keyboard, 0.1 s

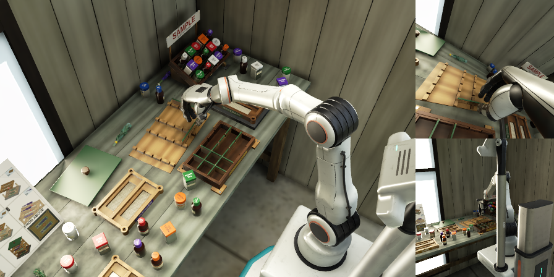R -58 1162 1018, -5 100 5, -71 -7 70, 13, tips 21 49 177, 34 84 178, 9 84 178, -14 57 94, -30 55 85. Base. Camera 1288, -1 78 62, 100 1 0

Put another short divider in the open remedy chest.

> a3 f1 w3 q2
